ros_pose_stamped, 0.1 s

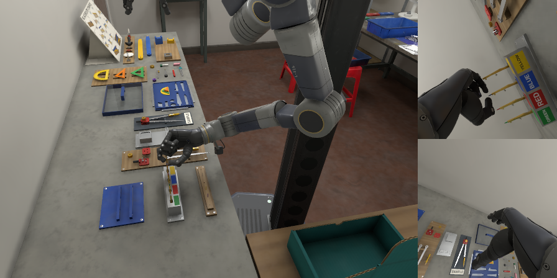R 427 -43 469, 0 0 -100, 100 0 0, 96, tips 15 -12 123, 21 106 124, 4 106 125, -13 107 122, -28 104 102. L 354 243 121, 41 89 -20, -91 42 0, 4, tips 17 -33 106, 18 -60 108, 7 -43 70, -9 -41 62, -21 -40 56. Base. Camera 187 850 700, 5 -78 -62, -100 -7 0
right_pose: {position: {x: 0.4267, y: -0.0429, z: 0.4686}, orientation: {x: 0.707, y: 0.707, z: -0.001, w: 0.000}}
right_gripper: {position: 0.0960}
right_thumb: {thumb_x: 0.0149, thumb_y: -0.0120, thumb_z: 0.1231}
right_index: {index_x: 0.0211, index_y: 0.1056, index_z: 0.1242}
right_middle: {middle_x: 0.0039, middle_y: 0.1063, middle_z: 0.1253}
right_ring: {ring_x: -0.0126, ring_y: 0.1067, ring_z: 0.1216}
right_little: {little_x: -0.0282, little_y: 0.1043, little_z: 0.1022}
left_pose: {position: {x: 0.3540, y: 0.2428, z: 0.1209}, orientation: {x: -0.418, y: 0.652, z: 0.339, w: 0.534}}
left_gripper: {position: 0.0036}
left_thumb: {thumb_x: 0.0173, thumb_y: -0.0328, thumb_z: 0.1065}
left_index: {index_x: 0.0184, index_y: -0.0597, index_z: 0.1075}
left_middle: {middle_x: 0.0065, middle_y: -0.0432, middle_z: 0.0697}
left_ring: {ring_x: -0.0095, ring_y: -0.0407, ring_z: 0.0620}
left_little: {little_x: -0.0213, little_y: -0.0397, little_z: 0.0563}
base: {forward: 0.0000, left: 0.0000, turn_left: 0.000}

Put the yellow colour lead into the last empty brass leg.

right_pose: {position: {x: 0.4267, y: -0.0428, z: 0.4687}, orientation: {x: 0.707, y: 0.707, z: -0.001, w: 0.000}}
left_pose: {position: {x: 0.3542, y: 0.2428, z: 0.1208}, orientation: {x: -0.418, y: 0.652, z: 0.339, w: 0.534}}
left_gripper: {position: 0.0041}
left_thumb: {thumb_x: 0.0174, thumb_y: -0.0331, thumb_z: 0.1060}
left_index: {index_x: 0.0183, index_y: -0.0613, index_z: 0.1076}
left_middle: {middle_x: 0.0065, middle_y: -0.0425, middle_z: 0.0724}
left_ring: {ring_x: -0.0095, ring_y: -0.0407, ring_z: 0.0640}
left_little: {little_x: -0.0211, little_y: -0.0391, little_z: 0.0584}
base: {forward: 0.0001, left: 0.0000, turn_left: 0.000}
